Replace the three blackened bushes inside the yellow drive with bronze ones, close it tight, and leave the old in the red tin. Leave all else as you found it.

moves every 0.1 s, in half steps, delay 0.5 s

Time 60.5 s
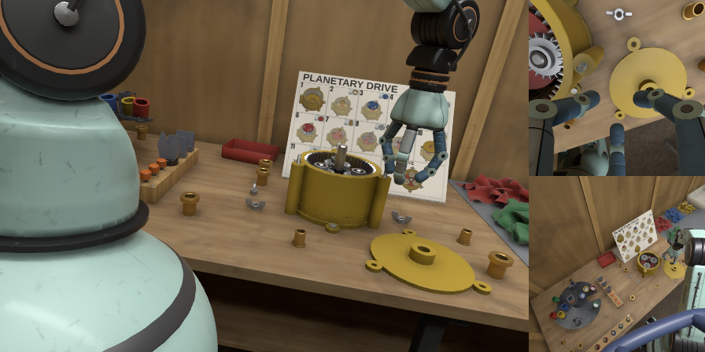C521 R570550409500600499548499412042t500470646i525515646m475514646e510439376

R469522547t500500501
R486538522t500500501i503502501m498502501
R495550506m499501501
R497550501t500506500i497499501m503498501
R500542500
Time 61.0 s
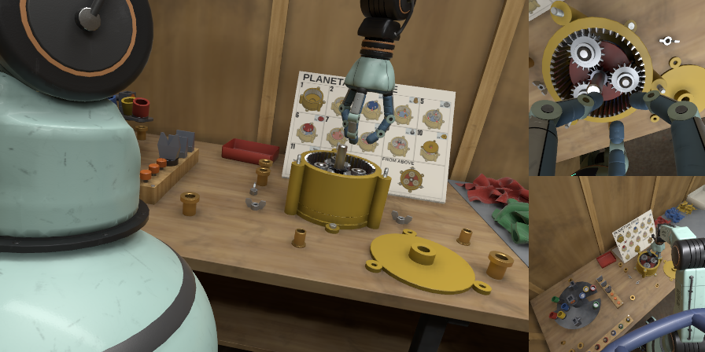C521 R553543433500600499547499412033t500474646i520512646m479512646e499437383

R500532500t500505500i496498500m504497500
R500518500t500506500i495497500m505497500
Rt500505500i495497500m505497500
Rt500505500m505498500
Rt500505500i495497500m505497500
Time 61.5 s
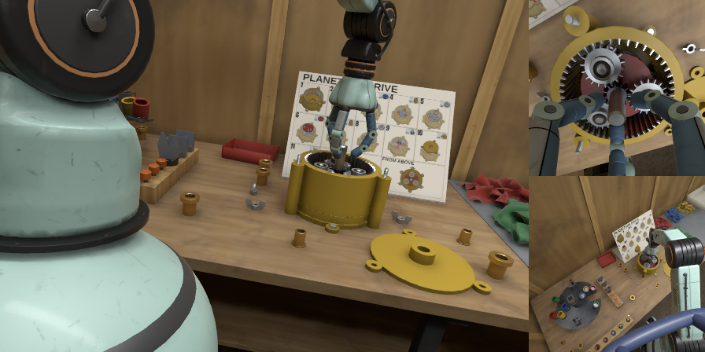C521 R550554438500600499548500412033t500477647i522513647m479513647e500441388

Rt500501500i495497500m501500500
hold
Rt500506497i494496496m508495496
Rt500511495i489494493m514491493
Rt500512494i488493492m515491491
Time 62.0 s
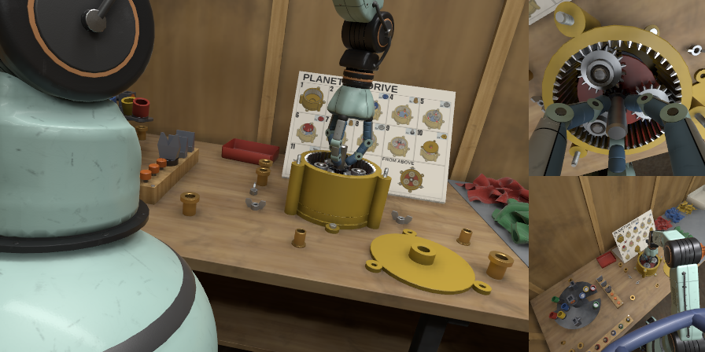C521 R550558438500600500548500412019t500484647i515509647m484509647e501443390

Rm514492492
Rt500511495
hold
R500500500500498500500
R500500500500486500500
R500498500500470500500
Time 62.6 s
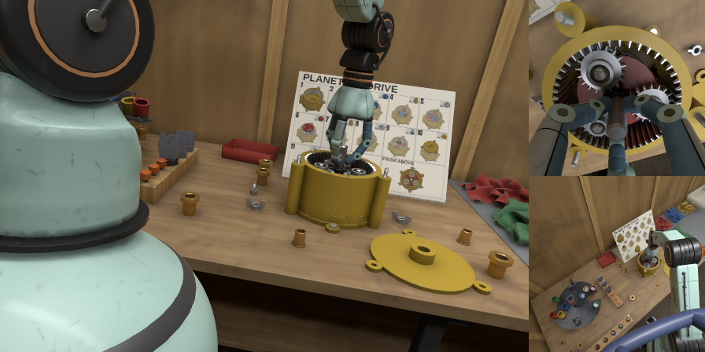C521 R550558438500600500548500412014t500486647i513507646m486508647e501443390

R500500500500446500500
R500500500502422501500
R500498500502404501500
R501500498501398498500
R500500500501394498500
R500498500500394500500
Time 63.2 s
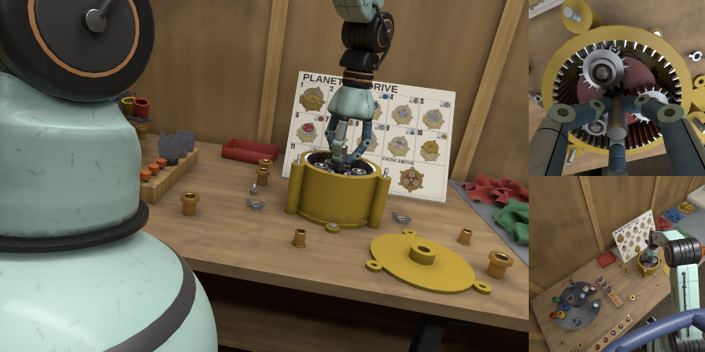C521 R550558438500600499557500418014t500486647i513508646m486509647e501443390

R500500500500394500500
R500500500502394501500
R500498500502394501500
R502500501500396500500
R502500501500400500500i490492494m515493492
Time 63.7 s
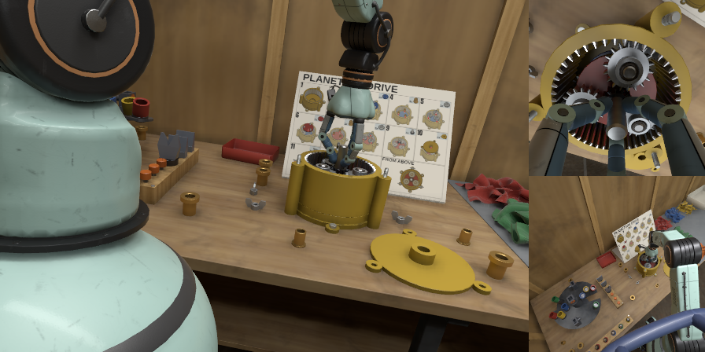C521 R550558438500600500599499489014t500486647i512508646m485508647e501443390

R500500500500408500500m516492492
R500500500500432500500m515493492
R500500500500458500500
R500500500502480501500
hold
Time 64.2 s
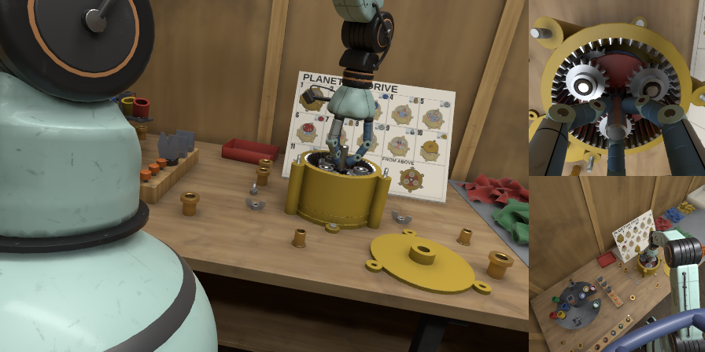C521 R550558438500600500564500577014t500486647i512508646m485508647e501443390

R500500500500500500500i489491494m516492492
Ri490492494m515493492
hold
R500496500
R500484500
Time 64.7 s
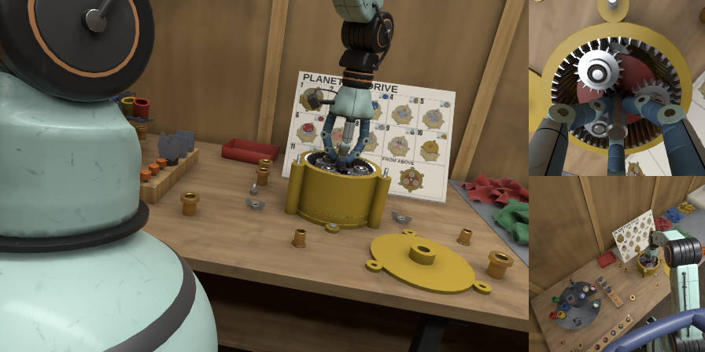C521 R550558438500600500515500599014t500486647i512508646m485508647e501443389

R500470500t499511495i489492493m515492492
R500458500t499512494i487491492m516491491
R500450491t499514493i485490491m518489490
R501458471t499515493i483490490m518488489
R501470446t499515493i483491490
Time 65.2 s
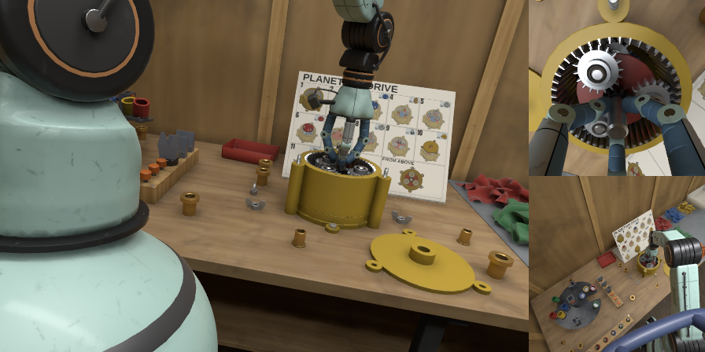C521 R550558438500600500515500599014t500486647i513508646m486509647e501443389

R501486417t499515493
R501496394t499514492
R501510390
R501530399
R500564423
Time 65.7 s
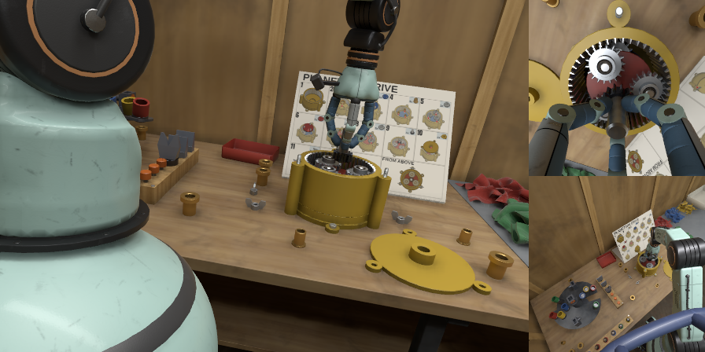C521 R550548435500600500515500599014t500486647i513507646m487509647e498438385

R499590445
R500592466
R500580478
R500564487
R499548493
